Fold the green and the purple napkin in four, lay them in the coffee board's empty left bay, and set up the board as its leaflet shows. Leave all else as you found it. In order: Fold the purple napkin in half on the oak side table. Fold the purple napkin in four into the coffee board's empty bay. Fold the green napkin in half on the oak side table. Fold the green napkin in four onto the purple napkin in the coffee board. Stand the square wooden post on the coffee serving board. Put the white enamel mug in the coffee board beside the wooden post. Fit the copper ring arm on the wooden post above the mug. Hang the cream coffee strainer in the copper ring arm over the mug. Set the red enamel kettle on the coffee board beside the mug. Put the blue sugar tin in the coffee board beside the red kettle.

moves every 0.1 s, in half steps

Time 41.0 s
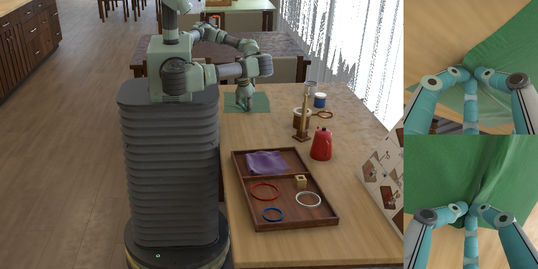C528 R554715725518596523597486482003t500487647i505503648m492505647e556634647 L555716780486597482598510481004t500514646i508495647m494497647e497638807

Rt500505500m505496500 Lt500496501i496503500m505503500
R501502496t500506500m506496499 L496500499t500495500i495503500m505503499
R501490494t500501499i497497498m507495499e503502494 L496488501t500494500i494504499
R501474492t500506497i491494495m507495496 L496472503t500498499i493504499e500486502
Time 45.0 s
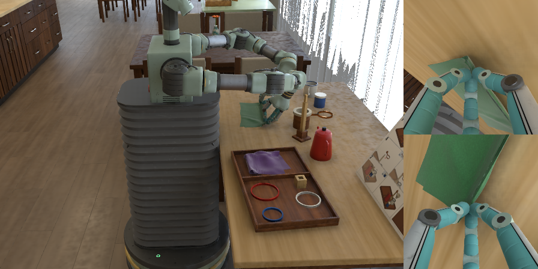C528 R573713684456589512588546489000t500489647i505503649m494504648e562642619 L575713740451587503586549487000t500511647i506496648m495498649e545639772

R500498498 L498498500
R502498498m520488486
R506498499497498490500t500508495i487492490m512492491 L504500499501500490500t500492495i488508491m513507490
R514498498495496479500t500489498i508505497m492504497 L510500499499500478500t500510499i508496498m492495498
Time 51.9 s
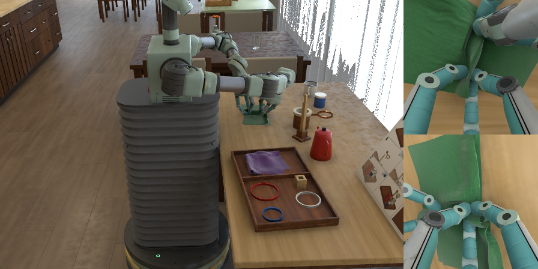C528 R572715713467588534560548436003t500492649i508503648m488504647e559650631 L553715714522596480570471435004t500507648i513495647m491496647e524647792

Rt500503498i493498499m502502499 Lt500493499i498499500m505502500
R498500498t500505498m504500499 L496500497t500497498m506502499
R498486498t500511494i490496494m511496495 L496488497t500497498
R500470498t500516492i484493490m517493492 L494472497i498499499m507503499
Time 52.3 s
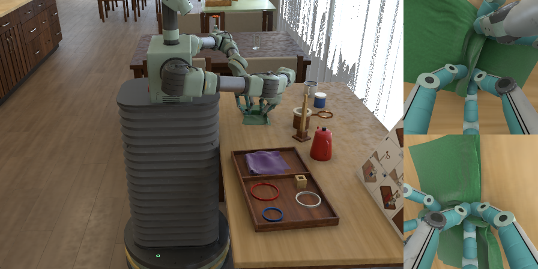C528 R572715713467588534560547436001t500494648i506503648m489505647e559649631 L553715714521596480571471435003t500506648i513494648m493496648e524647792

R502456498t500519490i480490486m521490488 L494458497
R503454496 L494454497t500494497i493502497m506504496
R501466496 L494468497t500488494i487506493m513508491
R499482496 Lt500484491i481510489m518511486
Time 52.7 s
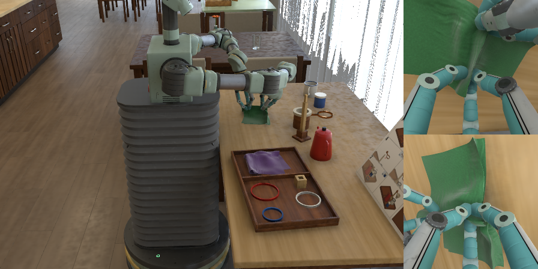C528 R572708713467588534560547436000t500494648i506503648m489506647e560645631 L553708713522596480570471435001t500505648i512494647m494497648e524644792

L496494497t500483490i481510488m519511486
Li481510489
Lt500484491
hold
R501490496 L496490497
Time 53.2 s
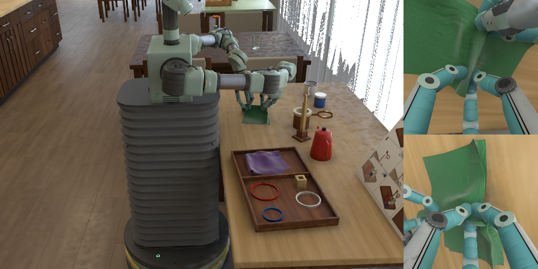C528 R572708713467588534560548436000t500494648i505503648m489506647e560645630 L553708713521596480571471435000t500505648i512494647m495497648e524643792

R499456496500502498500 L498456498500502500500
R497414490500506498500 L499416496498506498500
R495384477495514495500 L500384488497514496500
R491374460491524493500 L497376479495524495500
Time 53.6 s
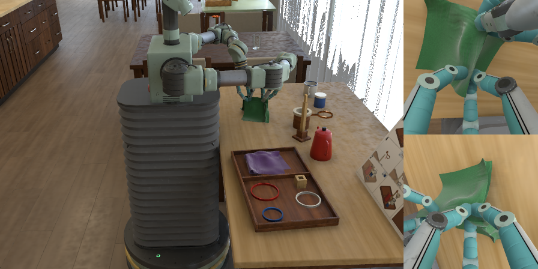C528 R572694711470589534557546432000t500495648i505503648m489506647e561637627 L553694712522595478567469432000t500505648i512494647m495496648e524637793

R489372446485534490500e504410438 L498374471493536493500e498434502
R488374438483542490500e499406435 L498376467491542493500e496436499
R487374434481546489500 L501376466489546492500e496444499
R487376432481546491500 L501380464487546494500e499448494
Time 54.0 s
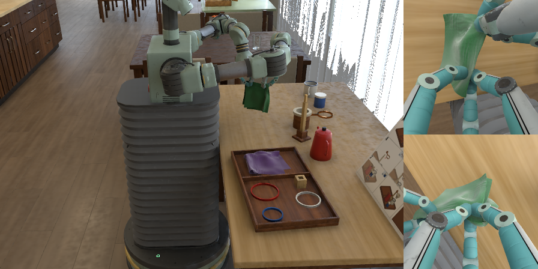C528 R571673701485594531541535415000t500495648i505503648m489506647e562620615 L553673707519593468547462420000t500505648i512494647m495496648e524626793

R484382425481546491500 L502384456489546494500e512452483
R483390417483546494500 L503392446491548495500
R481410399489546492500 L502410424495548493500
R480432380495546491500 L503432404501546492500
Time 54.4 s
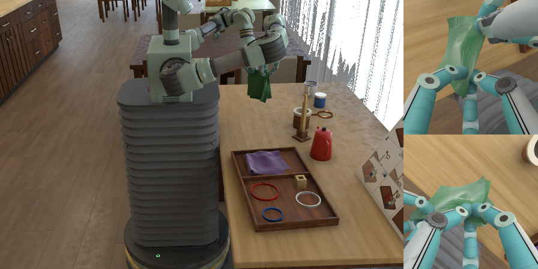C528 R569655686497597525517525405000t500495648i505503648m489506647e557603604 L554655697512590458521457412000t500505648i512494647m495496648e528617788

R480460364501544490500 L501458387506542489500
R479480358506540489500 L498478377510540487500
R477492358510536489500 L497492374510536485500
R476496362510536487500 L497496374510536485500
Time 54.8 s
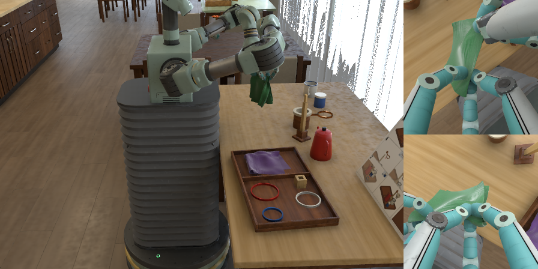C528 R567652661511595528495529404000t500495648i505503648m489506647e550600579 L555652676509592461496462408000t500505648i512494647m495496648e542610770

R476498364508536485500 L496498376508534485500
R476498364508536485500 L499498375508536485500
R476498364506536485500 L499500375506534483500
R476498364506534485500 L499500375506536483500
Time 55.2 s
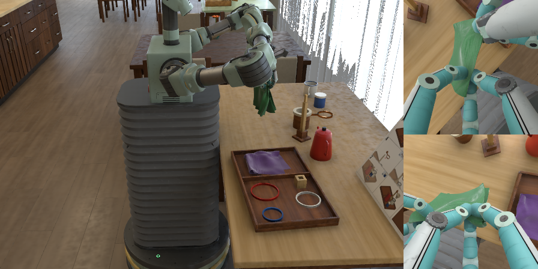C528 R564651637526592530477536409000t500495648i505504648m489506648e536604554 L555652654509593464473468409000t500505648i512494647m495496648e552605747

R476500366504534484500 L499498375504534482500
R475502368504534484500 L501498375504534482500
R481504370502534482500 L507504376503534480500
R491510374502532482500 L514510379503532480500
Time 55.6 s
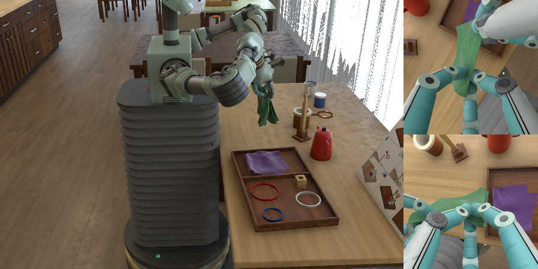C528 R561652613541587526463542417000t500495648i505504648m489506648e516612535 L556652631511593465451475417000t500505648i512494647m495496648e555601724

R507520386501526480500 L527520387501526480500
R524530398501520480500 L540530398501518478500
R540542415501514480500 L554542414501512478500
R552548426501508480500 L562550430501506478500
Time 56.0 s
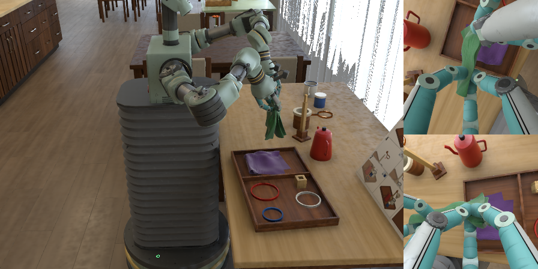C528 R566658595554581522459548422000t500495648i505504648m489506648e499622525 L563658613518592466439483423000t500505648i512494647m495496648e554603706

R561554436501504480500 L567554438501502480500
R565556440501502480500 L566556442501500480500
R558562445500500482500 L560562447500500482500
R545568452500500484500 L548568456500500484500
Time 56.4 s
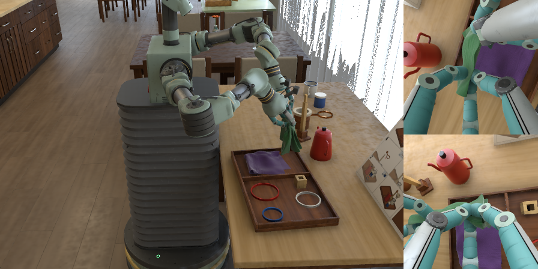C528 R578668585562575522464553423000t500495648i505504648m489506648e492630522 L575669603528590466437491423000t500505648i512494647m495496648e554609694

R516572468 L520574472
R488572484 L490574487
R458564494500500502500 L460566497498500502500
R440554498499500506500 L442554498497500506500
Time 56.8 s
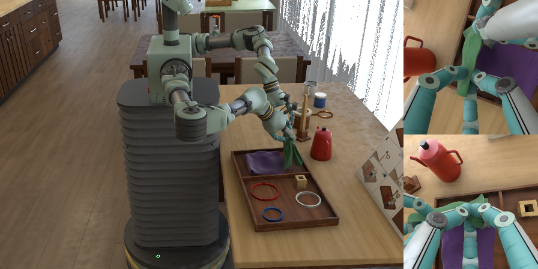C528 R576681581564573522465554423000t500495648i505504648m489506648e487634521 L573681599530589466437492423000t500505648i512494647m495496648e554617689

R428548496499500510500 L430548499499500508500
R426546496498500512500 L426546496499500510500
R428548496498500514500 L428548498498500512500
R432552497498500514500 L432552499498500514500
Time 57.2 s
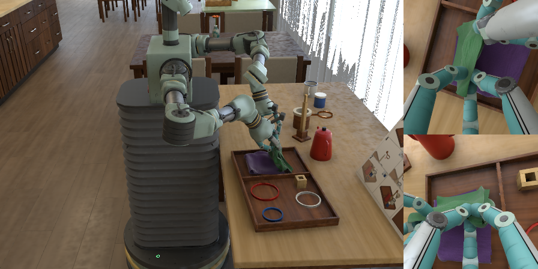C528 R563690580559578522462550423000t500495648i505504648m489506648e478635520 L561690598524591465438487423000t500505648i512494647m495496648e554622688

R438556496498500516500 L437556500500500516500
R442560496498500516500 L441560500500500516500
R444562495498500518500 L443562500500500518500
R448560495498500516500 L447562501498500516500
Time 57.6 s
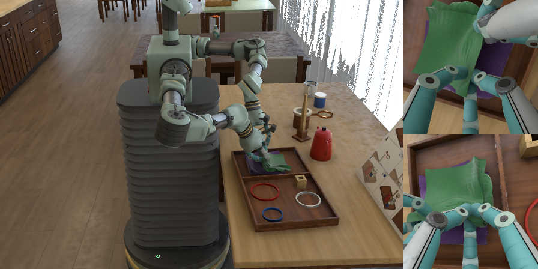C528 R553701579551583521457546422000t500495648i505504648m489506648e473636520 L551701598515592465439480423000t500505648i512494647m495497648e554630686

R464542497498502512500 L463542503498500512500
hold
hold
R498498500500500500500
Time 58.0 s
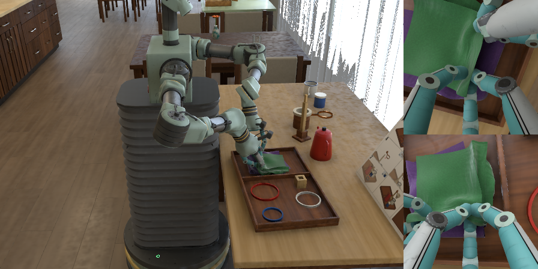C528 R550705579548585520455544422000t500495648i505504648m489506648e473636520 L547706597511593464440478423000t500505648i512494647m495497648e554635686

hold
hold
R494496501499500508500t500517490i482489486 L492498503499498508500m518511487
R486498500498500518500t500508494i490493491m513494492 L485500504500498518500t500493494i488506493m510506492
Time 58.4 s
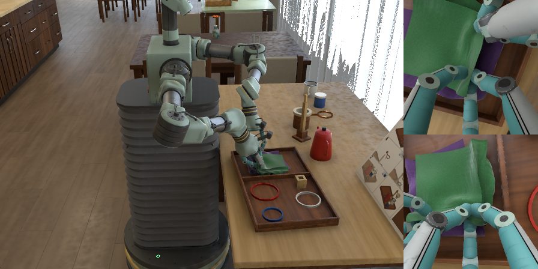C528 R549706579546587521454543422000t500495648i505504648m489506648e472636520 L546706597509593464441476423000t500505648i512494647m495497648e554635686

R482500500497500526500t500491498i505503497m499501497 L479502503499498526500t500510499i501498498m494497497
R478502499496500530500t500483499i516509499m490507499 L477502503498500530500t500522501i510493500m484491499
R476500501498500532500t500478500i518511500m488509500 L476502501498500532500t500519500i512491500m482489500
R473500502498500532500t500484500m488508501 L476502501498500532500t500514499i511492501
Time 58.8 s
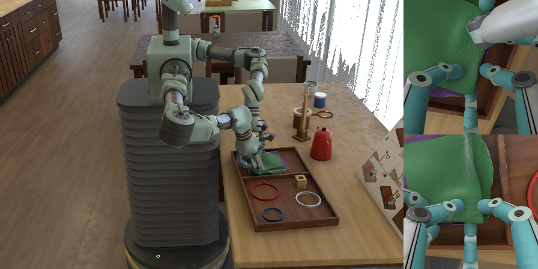C528 R545707578529594519447532421030t500477647i519511646m480511646e477636520 L542707597492593463446465423030t500524648i520489646m481489646e555640688

R473500502498500532500t500493500i507504501m494504501 L474502499496500530500t500504499i506496501m493496501
R473500502498500530500i502501500m498501500 L474498501496500528500i502499500
R480488501499500520500 L474472501497500520500
R486474502 L479444507500498512500
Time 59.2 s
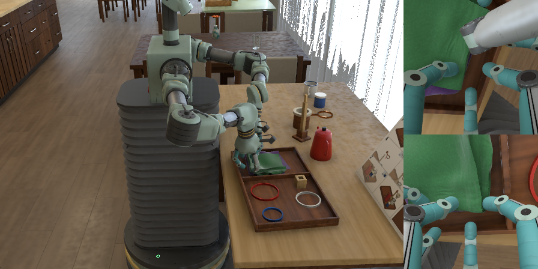C528 R541706578514597518443523421038t500473647i523513647m477513647e481636520 L538705597479590461453456424038t500527647i523487646m477487647e555646690

R490464501 L485426534507488507500
R490460503 L493426570513474508500
R491454505498500500500 L501436601515466508500
R495450509498502500500 L506448620517464510500
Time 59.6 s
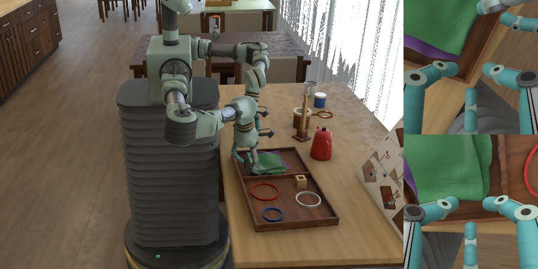C528 R539700578514597517443522421038t500473647i523513646m477513647e480635520 L537693609480591464466459415038t500527647i523487646m477487647e558637697

R504448519496502499500 L507456626517464510500
R511450526496504497500 L509460628517464508500
R518452531496504497500 L507460628517464508500
R520454533496504497500 L509460628517464506500
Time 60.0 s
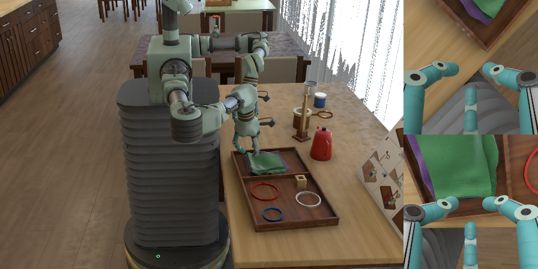C528 R541691582516598515441521422038t500473647i523513646m477513647e484634521 L538686631482593469489467406038t500527647i523487646m477487647e561630716

R522456535496504497500 L507460628517464508500
R521456537 L507460628515462506500
R521456537496504497500 L507460628515462506500e483474613
R522454535 L507460628515462506500
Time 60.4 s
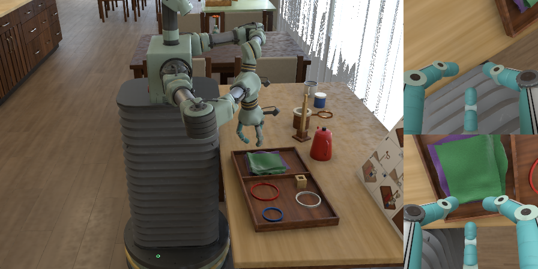C528 R545684588517598513440520423038t500473647i523513646m477513647e494632523 L540680654485595474512475404038t500527647i523487646m477487647e559624736

R522454535496504497500e558474518 L507460628515464506500
R520456535 L509460628516464504500
R520456535496504497500 L507460628516462504500
R520456535496504497500 L507460628516462504500
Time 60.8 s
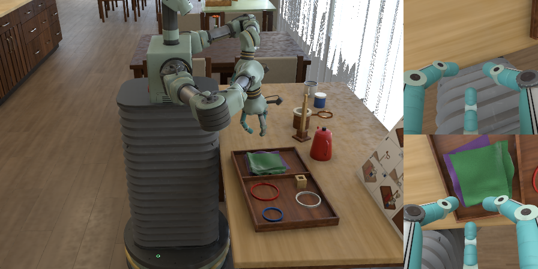C528 R549677594519598510439520424038t500473647i523513646m477513647e503628526 L541673676488597479534484407038t500527647i523487646m477487647e552618756

R522456535496504497500 L507460628514462504500
R521456537496504497500 L509460628514462502500
R521456537 L509460628514462502500
R521454537496504497500 L507460628514462502500
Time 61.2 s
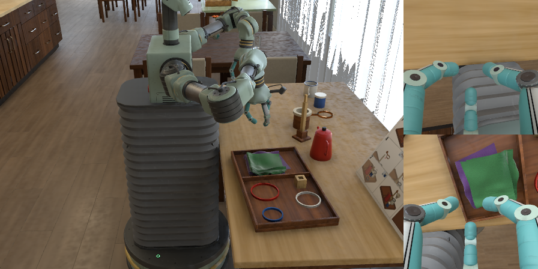C528 R553669600520598508437519425038t500473647i523513646m477513647e513623531 L543667699491598484555492417038t500527647i523487646m477487647e540614775

R522454535 L507460628514462502500
R520456535496504497500 L507462626512462500500
R520456535498504498500 L507462626512462500500
R520456535496504497500 L507460626512460500500
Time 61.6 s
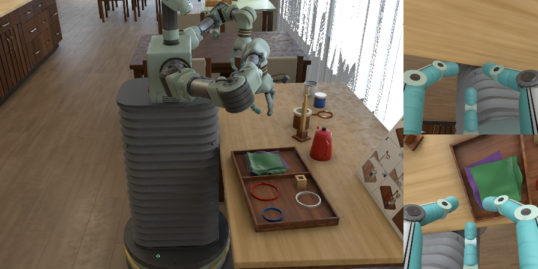C528 R557662606521597506435519426038t500473647i523513646m477513647e521618536 L545660721493599489573498432038t500527647i523487646m477487647e524611790

R522456533496504497500 L507460626512460498500
R522456533496504497500 L507460626512460498500
R522456533 L507460626512462498500
R520456535499504496500 L509460626512462498500
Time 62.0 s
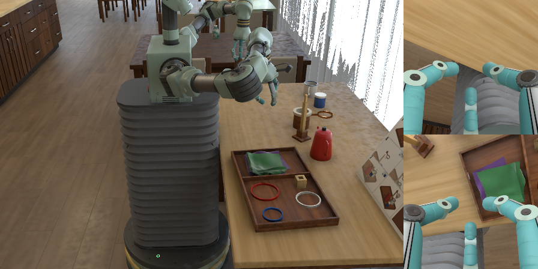C528 R561655612523597504434518427038t500473647i523513646m477513647e528612543 L546653744496600494587501451038t500527647i523487646m477487647e508611800

R520456533 L509460626512462498500
R520456533497504496500 L509460626511460495500
R522456533 L509460626511460495500
R520458531496504497500 L508462618511462495500
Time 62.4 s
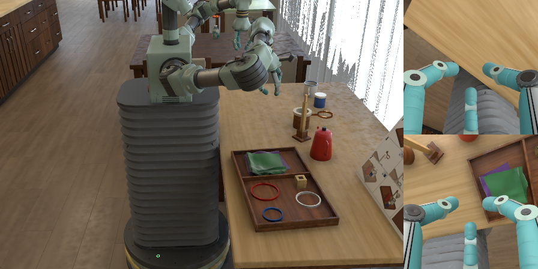C528 R565647618525597501433518428038t500473647i523513646m477513647e532606550 L548647766499600499596501473038t500527647i523487646m477487647e496612805

R513470520 L505472583508474497500
R505484509
L501492510504496499500
hold
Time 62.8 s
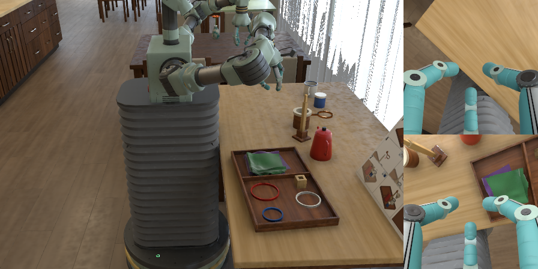C528 R567644620525597500432518429038t500473647i523513646m477513647e534603553 L548645774500600502598501482038t500527647i523487646m477487647e492612806

hold
L498498498
hold
R498494500 L498492498e500488498
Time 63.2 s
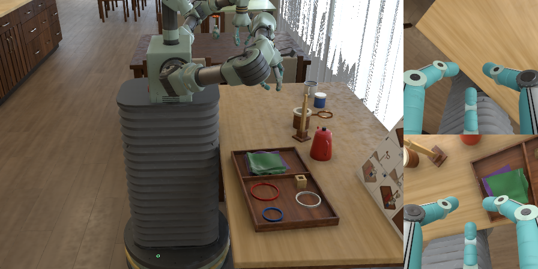C528 R567644620525597500432518429038t500473647i523513646m477513647e534603553 L548645774500600502598500482038t500527647i523487646m477487647e492612806

R498480500e500480502 L498478498e500474498
R498462498e500462502 L498460498e502460498
R496448497e500450502 L496448497e502450498
R496450497e502452500 L496450497e504450501
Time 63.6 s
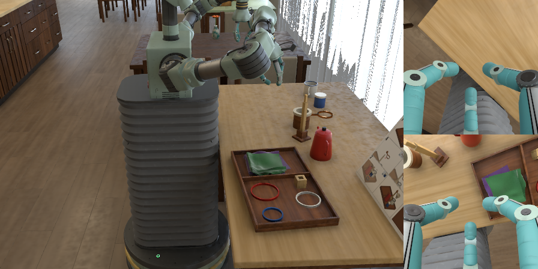C528 R567638620525597500432518429038t500473647i523513646m477513647e534597553 L548638774500600502598500482038t500527647i523487646m477487647e492606805

R496464497e502464500 L496462499e502462500
hold
hold
hold
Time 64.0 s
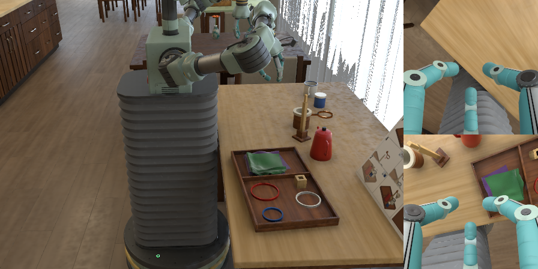C528 R567635620525597500432518429038t500473647i523513646m477513647e534593553 L548635774500600502598501482038t500527647i523487646m477487647e491602806

hold
hold
hold
B499501496
B497502488
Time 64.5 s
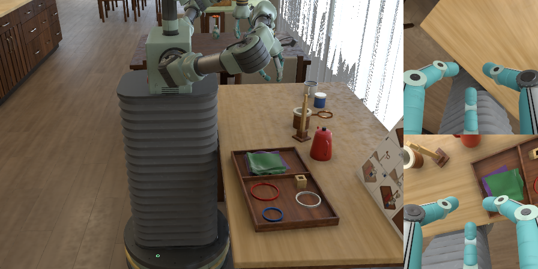C528 R566635619525597500432518429038t500473647i523513646m477513647e534593553 L549635774500600502598500481038t500527647i523487646m477487647e492602806

B494503477
R496496499 L496496497 B490505467
B487507457
B485508449
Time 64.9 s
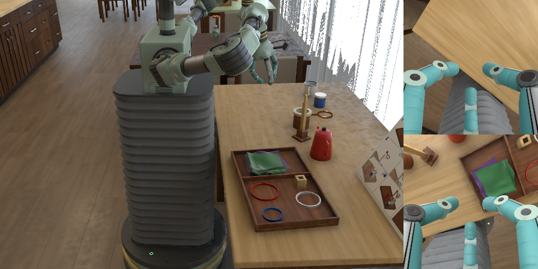C528 R556635611525597498425518437038t500473647i523513646m477513647e519593549 L556635766500600502596500471038t500527647i523487646m477487647e501602804

B484509441
B482511434
B480512428
B479513423
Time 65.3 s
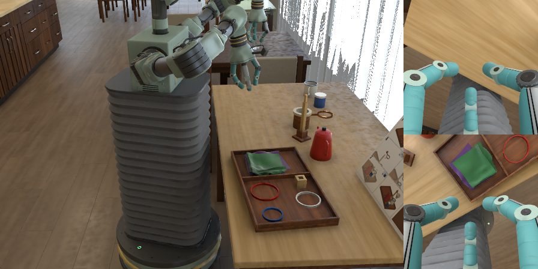C528 R536635597524597493414518453038t500473647i523513646m477513647e489593544 L566635750501600502588501453038t500527647i523487646m477487647e519602799

B478514420
B478514418
B478514418
B478514419
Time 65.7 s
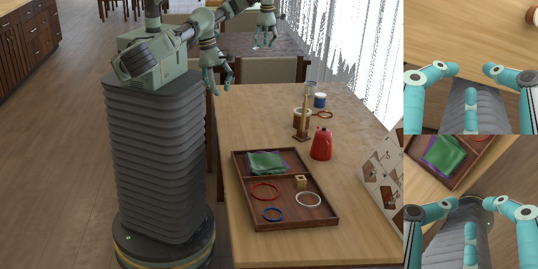C528 R508635588522597487405518475038t500473647i523513646m477513647e450593547 L574635728501600502574501433038t500527647i523487646m477487647e540602787

B478513421
B479512424
B480512429
B482511435
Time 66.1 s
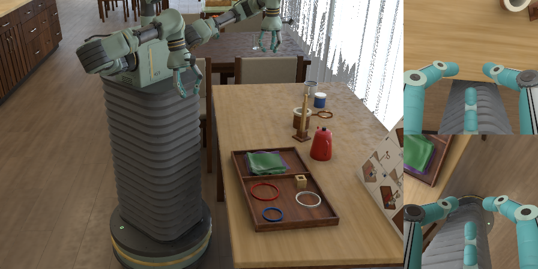C528 R481635585518597483402518497038t500473647i523513646m477513647e415593558 L576635707502600502558501418038t500527647i523487646m477487647e556601771

B484509443
B487508451
B489506460
B492505469
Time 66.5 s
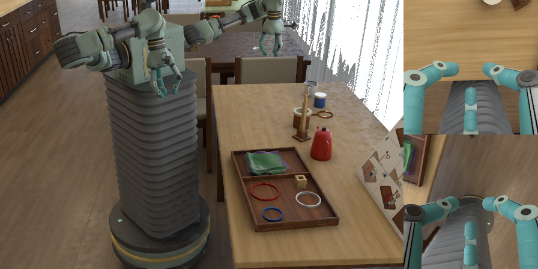C528 R465635586516597480402518510038t500473647i523513646m477513647e393593570 L575635694502600502546501411038t500527647i523487646m477487647e565601759

B494503479
B497502490
B500501493
B504504486
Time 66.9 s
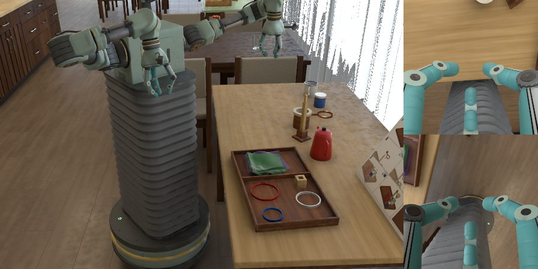C528 R460635586515597480403518514038t500473647i523513646m477513647e388593573 L575635691502600501543500409038t500527647i523487646m477487647e568601755

B508508472
B512511459
B516514447
B519516438
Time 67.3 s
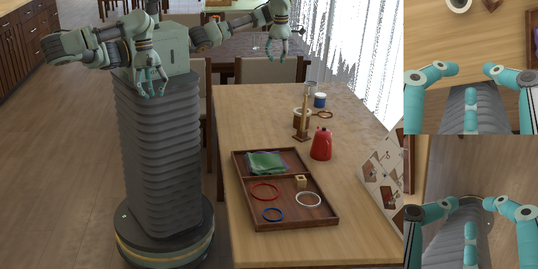C528 R453635582512597478405518526038t500473647i523513646m477513647e380593578 L580635671502600501530500405038t500527647i523487646m477487647e579601739

B521518431
B522519426
B523520423
B523519423
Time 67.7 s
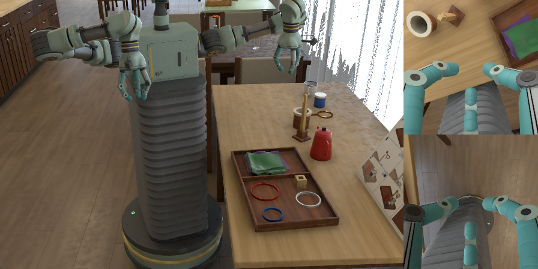C528 R439635578507597476413518546038t500473647i523513646m477513647e367593590 L583635636502600501509500400038t500527647i523487646m477487647e596601704

R496498501 B522519425
B521518430
B519516438
B516513448
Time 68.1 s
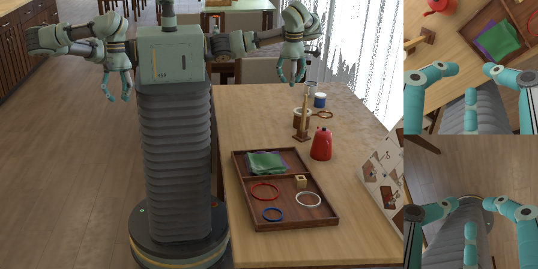C528 R426635576502597475424518563038t500473647i523513646m477513647e357593603 L579635605502600500489501401038t500527647i523487646m477487647e605601668

B512510459
B508507472
B504504486
hold
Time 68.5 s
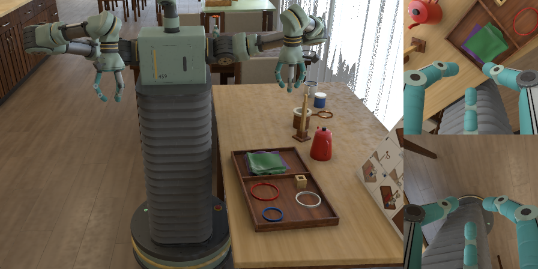C528 R421635577501597475429518568038t500473647i523513646m477513647e354593610 L575635595502600500482501402038t500527647i523487646m477487647e607601652

hold
hold
hold
hold
